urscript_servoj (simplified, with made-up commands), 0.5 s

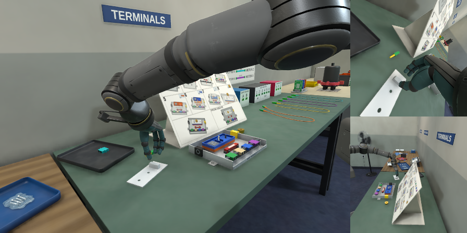R joints -16 89 -64 50 33 68 93, 569 -183 48, 0 0 -100, -33 -94 0, 24, tips 13 21 105, 20 58 106, 6 58 105. Torso joints 577. Base. Camera 410 302 292, 18 -95 -27, -98 -17 -5
servoj([-0.2862, 1.5588, -1.1210, 0.8735, 0.5711, 1.1892, 1.6254])
rq_move(179)
set_thumb([0.013, 0.021, 0.105])
set_index([0.020, 0.058, 0.106])
set_middle([0.006, 0.058, 0.105])
set_torso([0.577])
set_base([0.000, 0.000, 0.0000])

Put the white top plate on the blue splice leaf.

servoj([-0.2644, 1.5956, -1.1083, 0.8310, 0.5750, 1.1825, 1.6492])
